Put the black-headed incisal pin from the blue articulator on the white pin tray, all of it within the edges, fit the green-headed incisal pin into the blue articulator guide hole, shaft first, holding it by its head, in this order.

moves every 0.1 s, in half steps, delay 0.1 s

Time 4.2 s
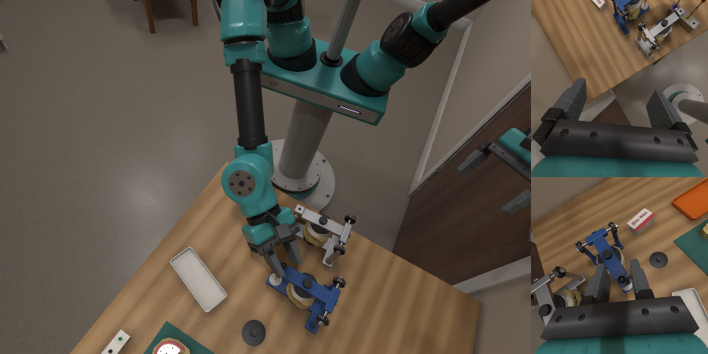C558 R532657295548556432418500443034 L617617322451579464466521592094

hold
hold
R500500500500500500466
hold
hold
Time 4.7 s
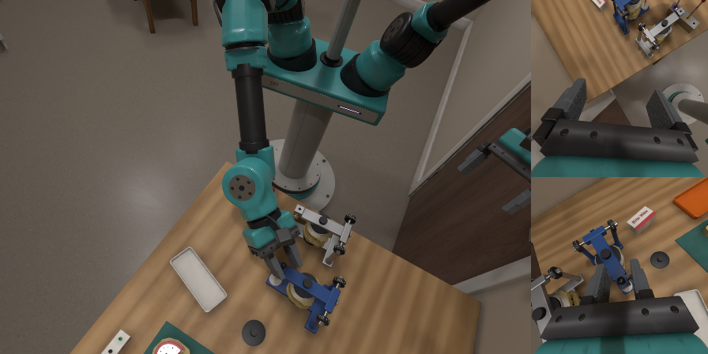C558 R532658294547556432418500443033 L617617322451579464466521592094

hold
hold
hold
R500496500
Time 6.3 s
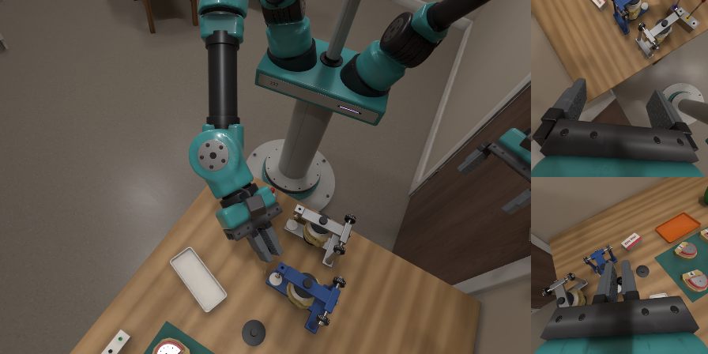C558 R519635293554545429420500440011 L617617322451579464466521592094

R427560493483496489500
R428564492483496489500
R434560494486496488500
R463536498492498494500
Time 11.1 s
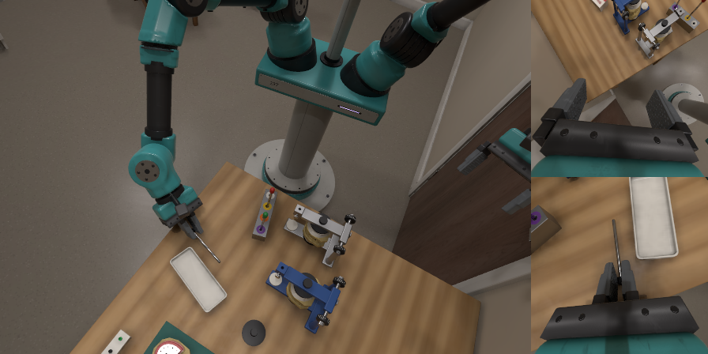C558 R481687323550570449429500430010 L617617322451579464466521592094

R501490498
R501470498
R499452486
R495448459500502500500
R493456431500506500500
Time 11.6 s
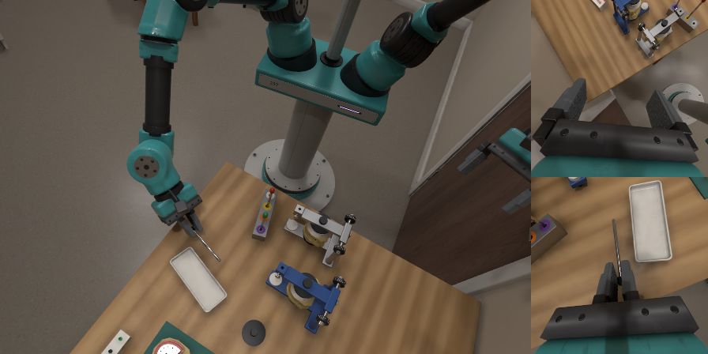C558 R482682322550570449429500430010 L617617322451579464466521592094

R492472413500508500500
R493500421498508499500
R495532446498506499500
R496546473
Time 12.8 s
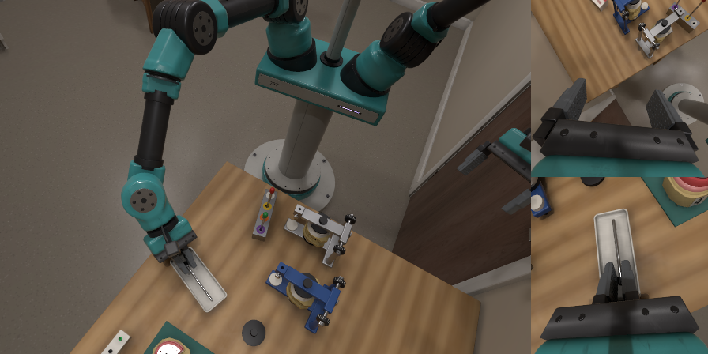C558 R480687302547569446425500434010 L617617322451579464466521592094

hold
hold
hold
R499488502
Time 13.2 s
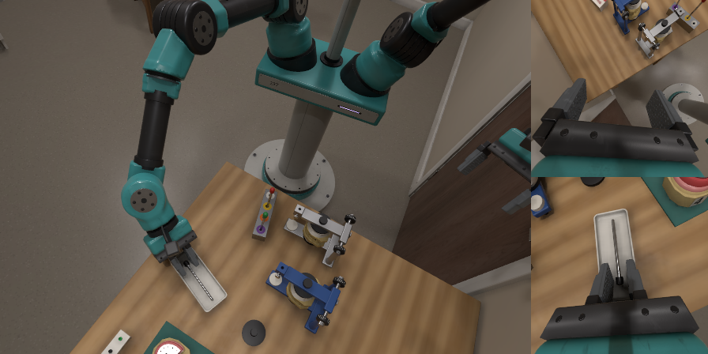C558 R480687302547569446425500434023 L617617322451579464466521592094

R496466505
R501442511
R510428519498502499500
R529420524497504497500
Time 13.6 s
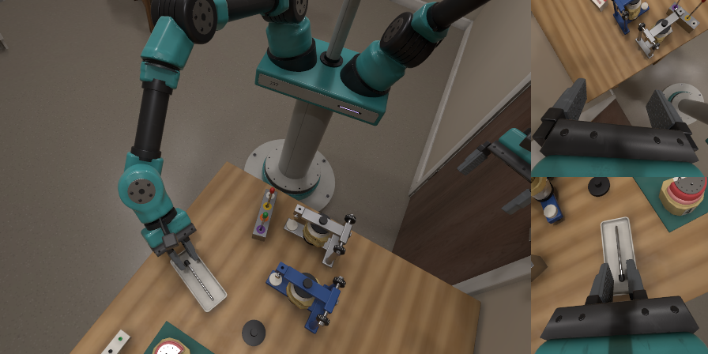C558 R480677304547569445424500435023 L617617322451579464466521592094

R554426529497506497500
R571432534495508496500
R574442539494508495500
R579454543495508496500
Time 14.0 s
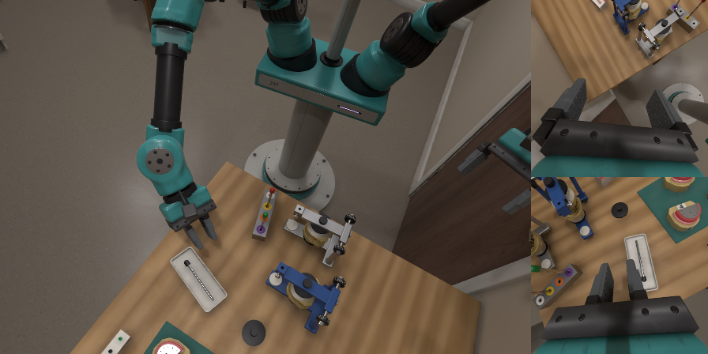C558 R492662311546566441421500439023 L617617322451579464466521592094

R576470543495508496500
R569482542495508496500
R565486541495508496500
R563490540495508496500
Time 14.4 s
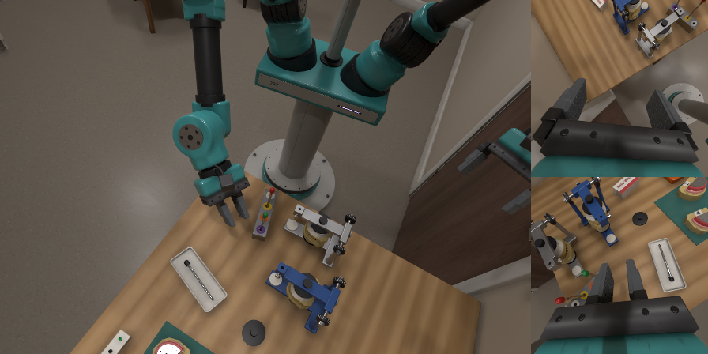C558 R508655321544562435418500443023 L617617322451579464466521592094

R560494537497508497500
R550496531496506499500
R533498520497504500500
R515500510
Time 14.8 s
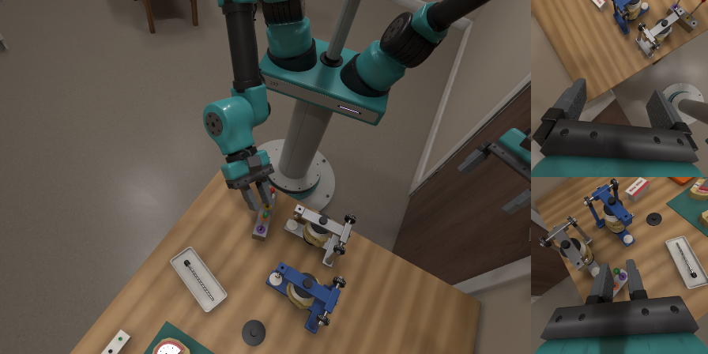C558 R519654328542559431415500448023 L617617322451579464466521592094

R506500502
hold
hold
R504510493500500500511
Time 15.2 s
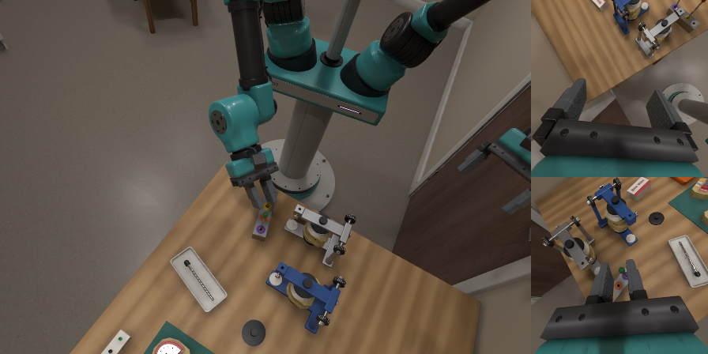C558 R520654329542559431415500448023 L617617322451579464466521592094

R506522487
R509528484
R510528482
R510528485
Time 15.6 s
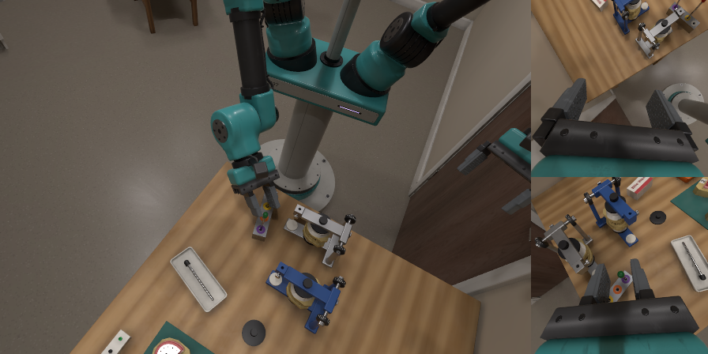C558 R522659326542559431415500448034 L617617322451579464466521592094

R507522488
R505512494
hold
hold
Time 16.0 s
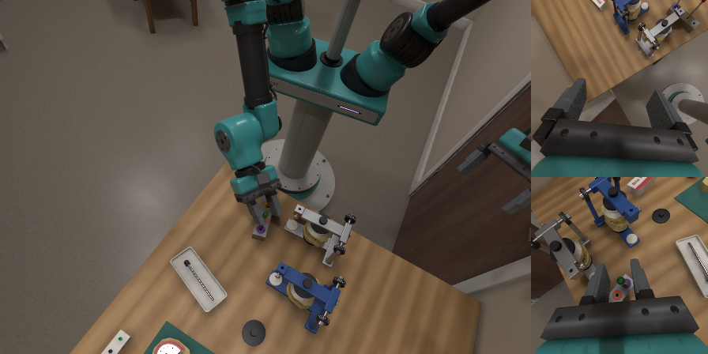C558 R523663324542559431415500448034 L617617322451579464466521592094

hold
R500500500500500500466
hold
hold
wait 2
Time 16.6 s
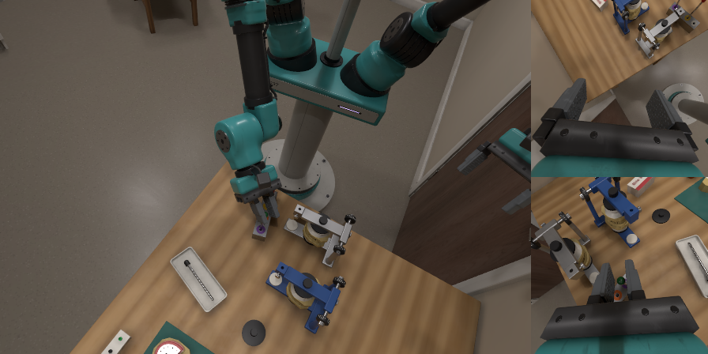C558 R523663324542559431415500448016 L617617322451579464466521592094

hold
R500492500
R500480500
R500468500
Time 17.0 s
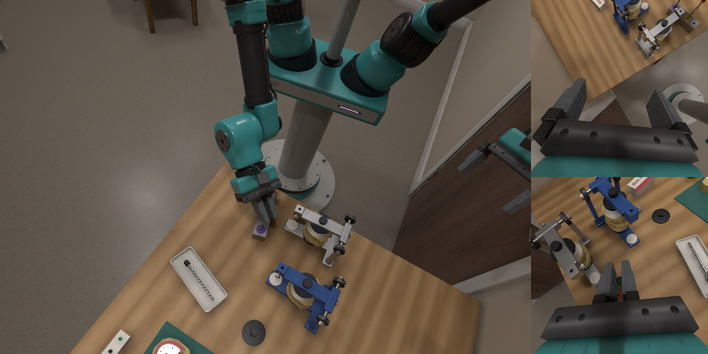C558 R523662324542559431414500448010 L617617322451579464466521592094

R500458500
R502444491
R505428478
R511424465498498499500
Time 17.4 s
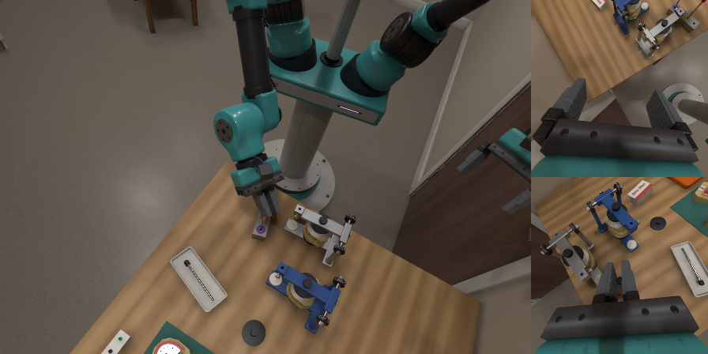C558 R524653324542559431414500448010 L617617322451579464466521592094

R512426455498496499500
R513432448
R515442439498496499500
R520452433498494499500
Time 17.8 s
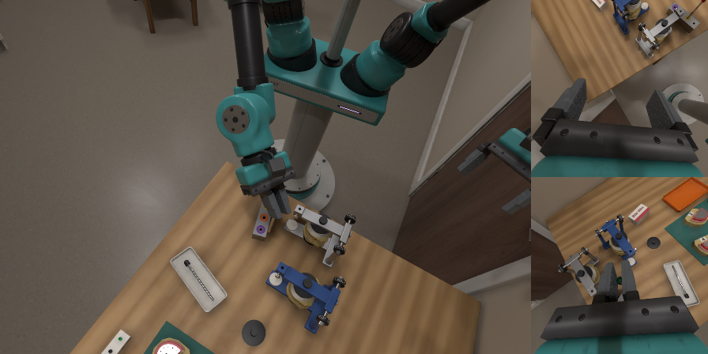C558 R526637314543559432415500447010 L617617322451579464466521592094

R520470423500494497500
R523492417500494497500
R517514439500496500500
R509524468
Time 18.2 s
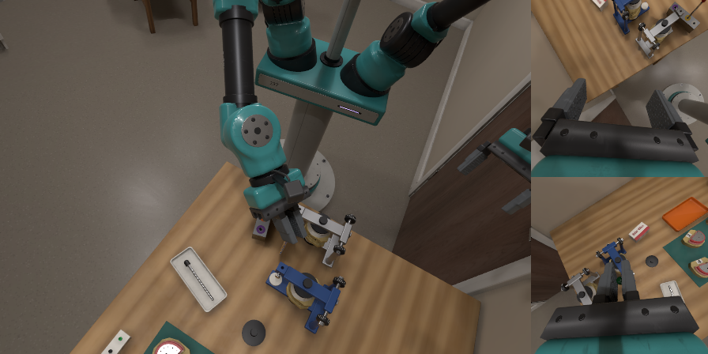C558 R531630298546559434418500443010 L617617322451579464466521592094

R502520488
hold
hold
R500506503
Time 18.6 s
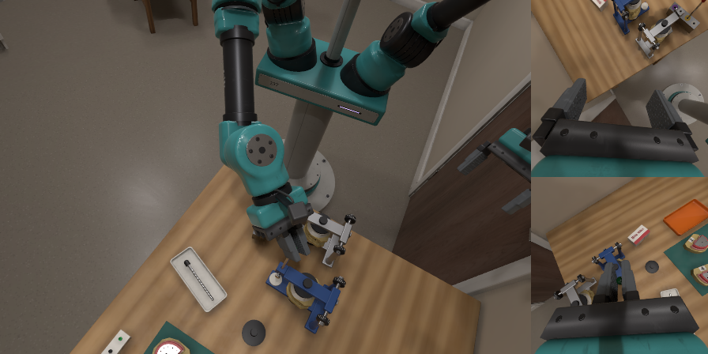C558 R532634294546559434418500443010 L617617322451579464466521592094

R500510506
R502510504
R502510501
R500512500
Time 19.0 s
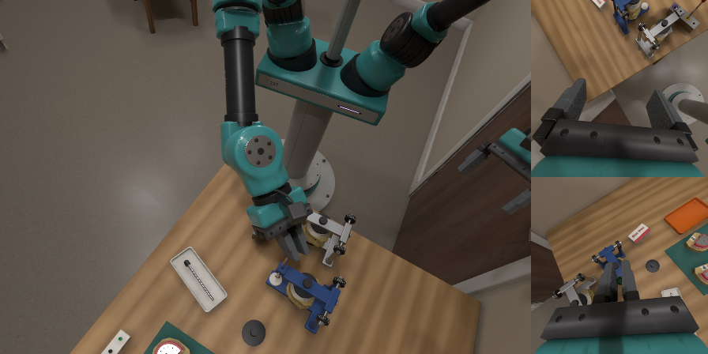C558 R532635295546559434418500443010 L617617322451579464466521592094

R500510500
R500506500
hold
hold
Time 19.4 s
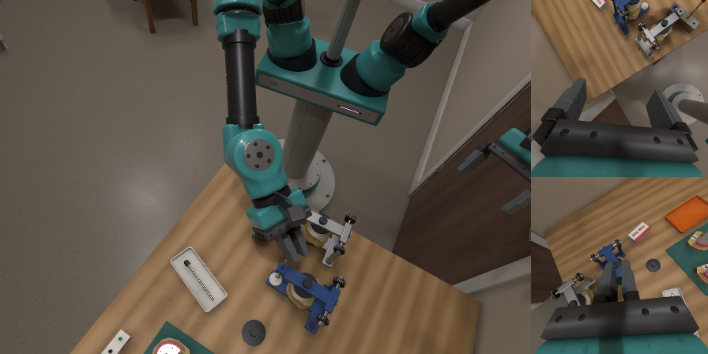C558 R533637295546559434418500443010 L617617322451579464466521592094

R500514497
R498530496
R500544497
R498550499
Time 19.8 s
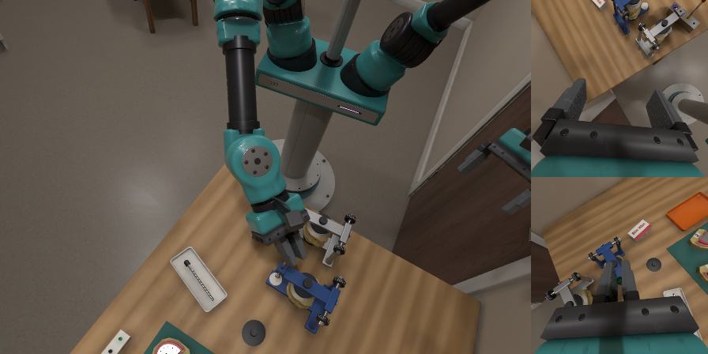C558 R532641294546559434418500443010 L617617322451579464466521592094

R500558500
R500556500
R500548500
R500538500
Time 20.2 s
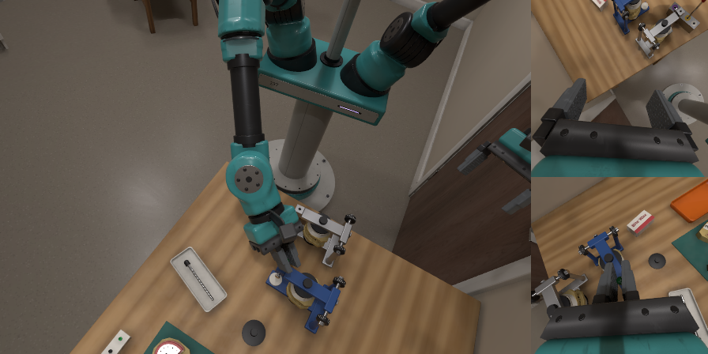C558 R532653294546559434418500443010 L617617322451579464466521592094

R500530500
R500518500
R500508500
hold
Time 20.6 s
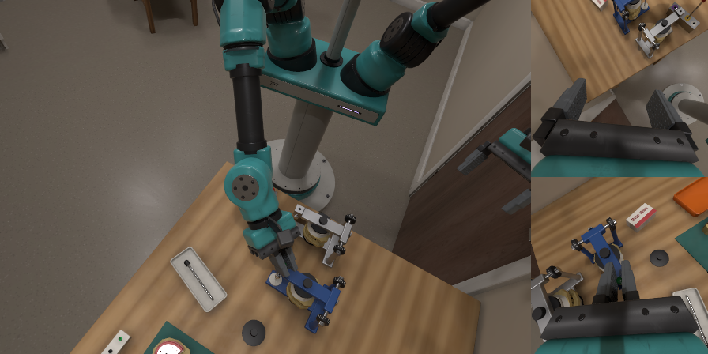C558 R532659294546559434418500443010 L617617322451579464466521592094

hold
R500502500500500500532
hold
hold
hold
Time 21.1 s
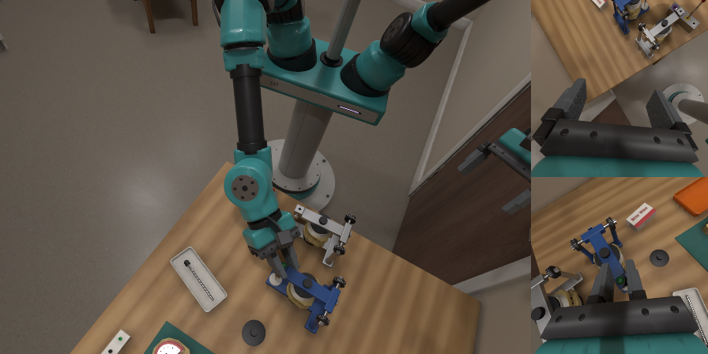C558 R532659294546559433418500443026 L617617322451579464466521592094

hold
hold
R499492504
R493478512
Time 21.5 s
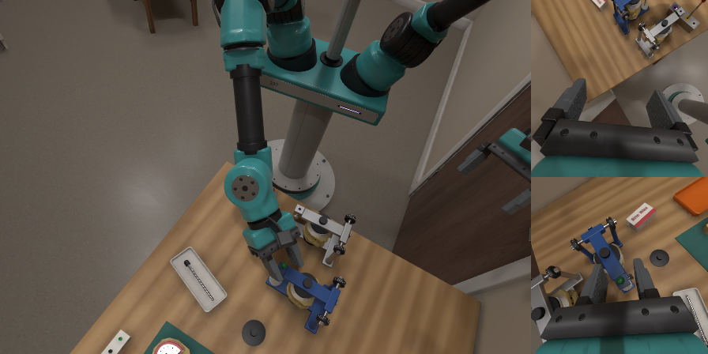C558 R532659294546559434418500443042 L617617322451579464466521592094

R486464520
R480454527
R475448536
R470442545
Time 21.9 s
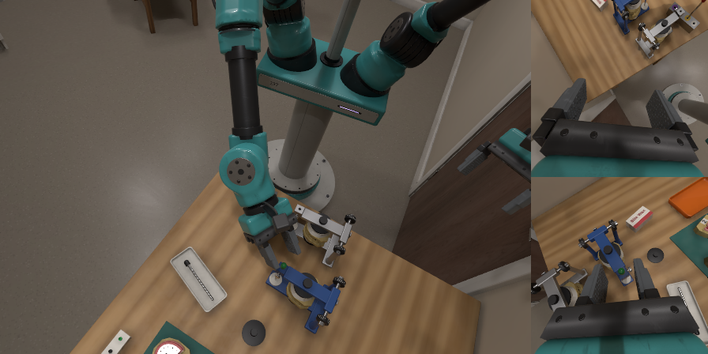C558 R529651299546559433418500443042 L617617322451579464466521592094

R467440548
R467440548
R472450542
R480466530
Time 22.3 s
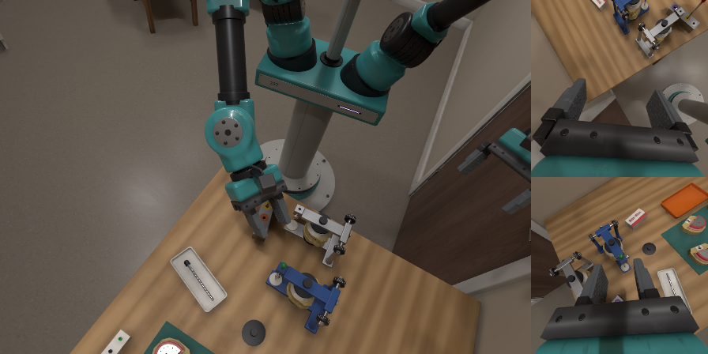C558 R521636311546559433418500443042 L617617322451579464466521592094

R489482517
hold
R500498500
hold
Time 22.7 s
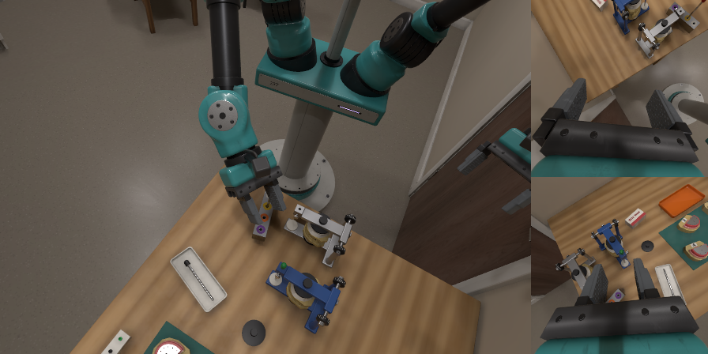C558 R520634313546559434418500443042 L617617322451579464466521592094

hold
hold
hold
hold
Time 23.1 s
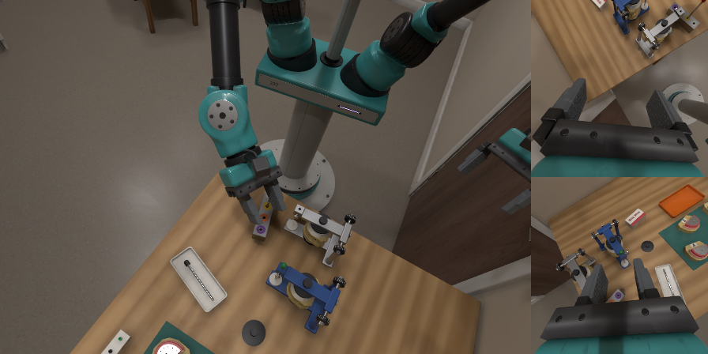C558 R519634313546559434418500443042 L617617322451579464466521592094

hold
hold
hold
hold
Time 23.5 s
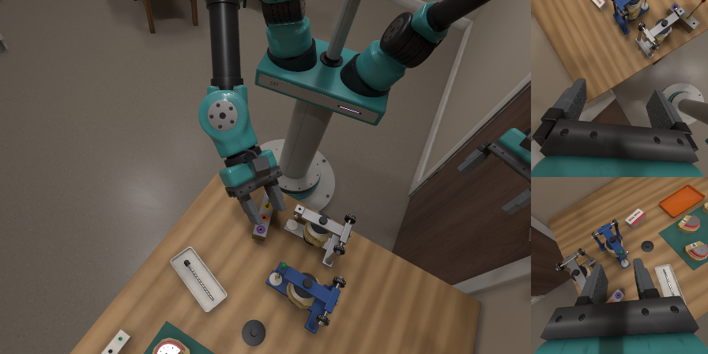C558 R519634313546559434418500443042 L617617322451579464466521592094

done
